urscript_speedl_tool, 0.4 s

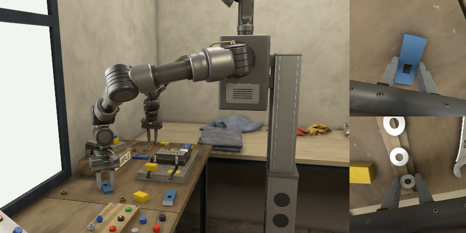R -135 517 1799, 0 100 0, -97 0 25, 29. L -281 529 1200, -1 100 0, -91 -1 -42, 36. Base. Camera 542, 0 21 98, 100 1 0

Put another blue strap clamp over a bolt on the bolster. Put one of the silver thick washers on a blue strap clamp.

speedl(in_tool([0.000, -0.001, -0.009, 0.00, 0.00, -0.01]), a=5) # right
rq_move(255) # right
speedl(in_tool([0.001, 0.001, -0.010, -0.01, 0.00, -0.01]), a=5) # left
rq_move(195) # left
set_base([0.000, 0.000, 0.000])
